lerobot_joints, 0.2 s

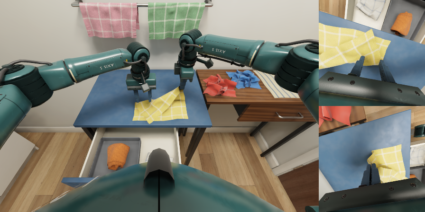R joints 90 19 -97 65 -90 81 137, 585 -106 274, 7 0 -100, -100 0 -7, 2. L joints 81 19 -86 77 -99 89 61, 523 68 251, 0 0 -100, -5 100 0, 42. Torso joints 365. Base. Head 0 48. Camera 108 0 666, 67 0 -74, 0 -100 0
{"right_j1.pos": 89.9, "right_j2.pos": 18.7, "right_j3.pos": -96.6, "right_j4.pos": 65.3, "right_j5.pos": -90.4, "right_j6.pos": 81.0, "right_j7.pos": 137.1, "right_grip.pos": 2, "left_j1.pos": 80.8, "left_j2.pos": 19.1, "left_j3.pos": -86.2, "left_j4.pos": 77.0, "left_j5.pos": -98.6, "left_j6.pos": 88.7, "left_j7.pos": 60.7, "left_grip.pos": 39, "t1.pos": 364.9, "forward.pos": 0.0, "left.pos": 0.0, "turn_left.pos": 0.0, "pan.pos": -0.1, "tilt.pos": 48.0}

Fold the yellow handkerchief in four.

{"right_j1.pos": 89.9, "right_j2.pos": 18.7, "right_j3.pos": -96.6, "right_j4.pos": 65.4, "right_j5.pos": -90.4, "right_j6.pos": 81.0, "right_j7.pos": 137.1, "right_grip.pos": 5, "left_j1.pos": 80.8, "left_j2.pos": 19.5, "left_j3.pos": -86.3, "left_j4.pos": 78.0, "left_j5.pos": -98.6, "left_j6.pos": 88.7, "left_j7.pos": 58.7, "left_grip.pos": 33, "t1.pos": 364.9, "forward.pos": 0.0, "left.pos": 0.0, "turn_left.pos": 0.0, "pan.pos": -0.1, "tilt.pos": 48.0}
